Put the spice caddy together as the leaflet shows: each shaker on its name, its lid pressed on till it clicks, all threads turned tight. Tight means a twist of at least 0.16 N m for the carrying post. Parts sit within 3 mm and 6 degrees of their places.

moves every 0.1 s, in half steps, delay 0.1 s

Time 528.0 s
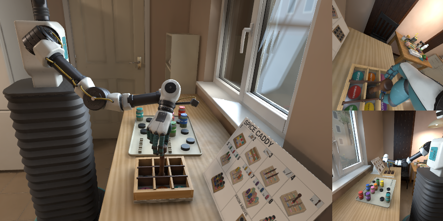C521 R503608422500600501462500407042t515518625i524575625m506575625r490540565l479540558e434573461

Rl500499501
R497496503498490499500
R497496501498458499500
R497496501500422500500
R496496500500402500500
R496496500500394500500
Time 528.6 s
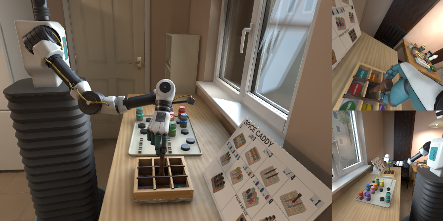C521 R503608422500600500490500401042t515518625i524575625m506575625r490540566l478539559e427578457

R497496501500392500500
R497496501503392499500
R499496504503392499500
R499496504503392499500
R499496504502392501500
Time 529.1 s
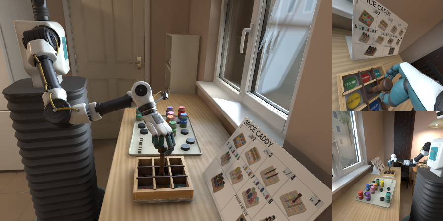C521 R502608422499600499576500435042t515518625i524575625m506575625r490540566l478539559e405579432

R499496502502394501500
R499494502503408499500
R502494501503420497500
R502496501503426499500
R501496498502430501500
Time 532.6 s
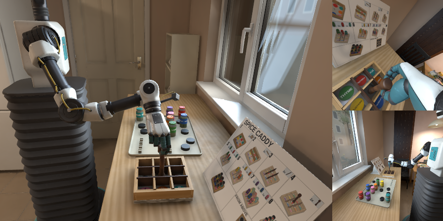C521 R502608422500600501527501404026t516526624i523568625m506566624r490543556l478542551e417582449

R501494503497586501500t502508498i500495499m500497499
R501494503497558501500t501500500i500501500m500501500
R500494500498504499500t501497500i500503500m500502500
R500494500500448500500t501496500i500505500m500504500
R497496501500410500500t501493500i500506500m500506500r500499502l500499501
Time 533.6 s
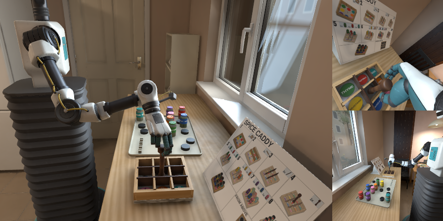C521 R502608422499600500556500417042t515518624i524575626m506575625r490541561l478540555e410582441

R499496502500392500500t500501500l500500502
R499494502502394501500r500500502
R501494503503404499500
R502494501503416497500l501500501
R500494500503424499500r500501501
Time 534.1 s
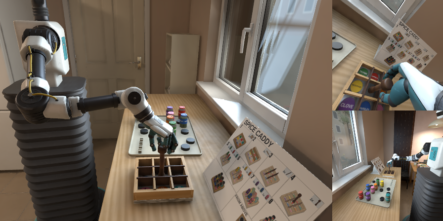C521 R502608422499600499600501497041t515519624i524575626m506575625r490539565l478539559e398562414

R501494498502428501500
R503494499502428501500
R501496498501428498500
R500496500501424498500t500505500i500495500m500496500
R499496502500422500500
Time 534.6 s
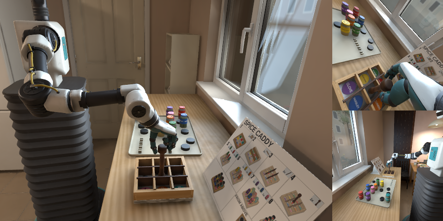C521 R502608422500600500580501559041t515519624i524575626m506575625r490540566l479539559e405557414

R499496504500420500500i500495500m500496500
R499496504500426500500t500504500i500494500m500496500
R499496504500434500500i500494500m500496500
R497496503499448502500t500504500i500499500m500496500
R494496504497468501500t499499500m500496500
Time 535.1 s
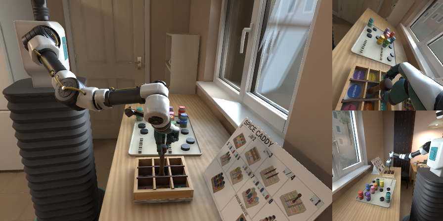C521 R503608422501600501522499598029t516524625i524568626m506568625r490540566l479539559e432555433

R492496504497484501500m500496500
Rm500496500
Rt500506499i500497499m501500500
Rt501513498i499494499m500497499r500500498l500500498
Rt502519496i499491498m500494497r500500497
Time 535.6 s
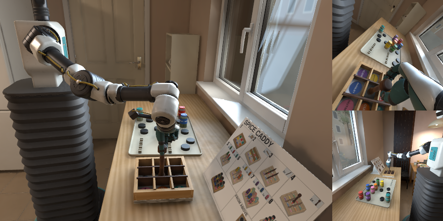C521 R503608422500600500511500599028t515523625i524568625m506566625r490540566l479539559e435552436

Rt501515496i499492498r500500497l500500497
Rr500500497
R492496504r500500497l501501498
R490494505r500500497l501501498
Rt502515496r500500497l500501498
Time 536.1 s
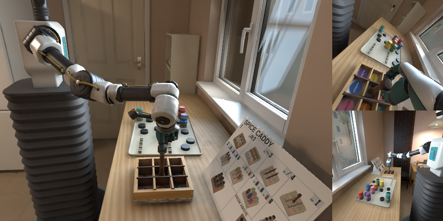C521 R503608422500600500511500599026t515525624i524567625m506565625r490540561l479540556e435553436

Rt503517496i499492498m500493498l500500498
Rt503519495i499491498m500492497r500501497l500500498
Rt503521494i499490497l500501498
Rm500491496l500501498
R491496501500514500500t504521494r499501499
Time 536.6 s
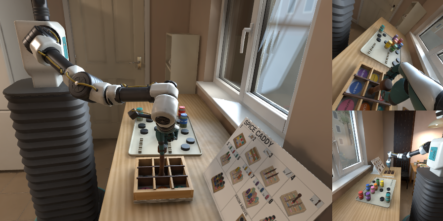C521 R503608422500600500512500599026t514525624i524566625m506565625r491541557l479541552e434554435

R491496501498534499500
R491494501498554499500
R491494501500568500500r500501499
R491494501500578500500
R493494502500580500500t506520495r500501499
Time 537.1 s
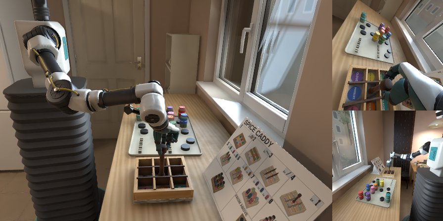C521 R503608422500600499550501586025t513526624i525567625m506566625r490542556l478542551e419560424

R492496504501580498500
R492496504501578498500
R493496506501574498500
R495496507503572499500t506518495i497488497m499488496
R495494507501572498500
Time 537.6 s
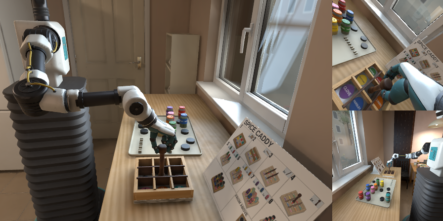C521 R502608421500600500596500529025t514527624i524568625m506567625r490543556l478542551e399556411

R495496507500578500500
R495496507500586500500
R495496507500594500500
R496496505500602500500
R498496506500606500500
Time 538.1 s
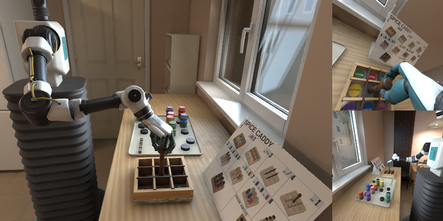C521 R502608421500600500593500462025t517527624i523569626m505566625r490543556l478542551e398568418

R498496506500610500500
R498496506497610501500
R498496506497610501500t501518495m501491497
R500494504499608502500
R499494504499608502500
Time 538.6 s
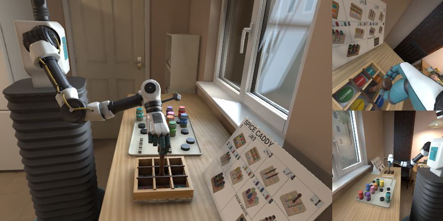C521 R502608422500600501512501401025t517526625i523568625m506565625r490543556l478542551e421581452

R499494504497592501500t501510498i499494499m500495499
R499494504498562499500t501500500i500501500m499500500
R499494504500514500500t501498500i500503500m499502500
R497496501500458500500t501496500i500504500m500504500
R497496501500416500500t500493500i500507500m500508500r500499502l500499502
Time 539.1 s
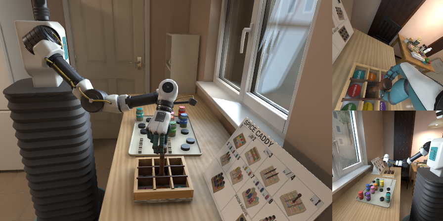C521 R502608422500600501473500404030t517524625i524571626m505568626r490543556l478542551e431575460

R496496500500398500500t499495500i500505500m501508500r500497503l500499504
R496494500500392500500t498497500i500502500m501505500r500498506l500499503
R497496501501392498500r500499504l501499505
R499496502501392498500
R499496502501390498500r500500502l501499504
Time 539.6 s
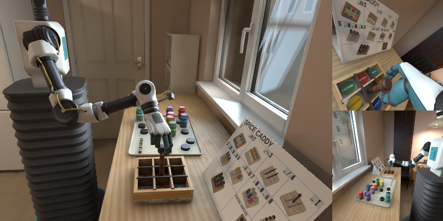C521 R502608422499600500560500420042t516518625i524575626m506575626r490540562l479540556e411582442

R499496504503392499500r500500502l500500502
R499496504502392501500r500500502
R499494504503400499500r500500502l500500501
R501494503503414499500r500500502
R502494501503422499500
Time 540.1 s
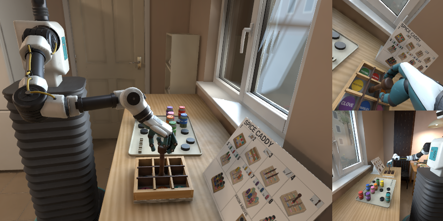C521 R501608422499600499600501501042t516518625i524575626m507575626r490540565l478539559e397562414

R503494499503428499500
R501494498502430501500
R500496500502428501500
R499496502502426501500t499506500i500494500m500495500
R499496502500420500500
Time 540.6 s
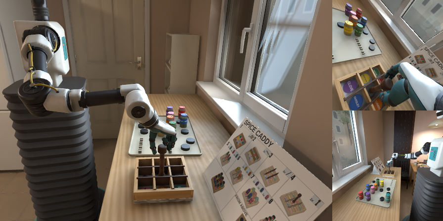C521 R502608422499600500574501567039t515519625i524574626m507574626r490540566l479539560e407558415

R499496502500416500500t500506500i500494500m500494500
R499496504500420500500t500505500i500498500m500499500
R499496504500430500500t500505500
R496496505500446500500t500503499i500497499m500497499
R493496506500466500500t501510497i499492498m500493498r500501498l500500498
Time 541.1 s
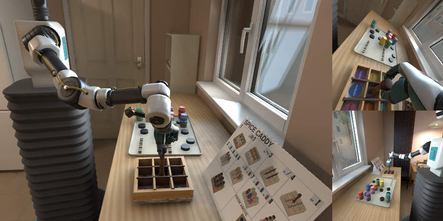C521 R502608422500600501522499597030t515525625i524569626m506571626r490540566l479539560e426558430

R494496504497494501500t501518494i499490497m499491497r500500497l501500497
R496496500496524500500t501522494i499491498m499491497r500500497
R496496499496550499500r500500497l501501497
R496494500498568499500t501521494r500500497
R496494500500576500500i498491498r500500497l500500498
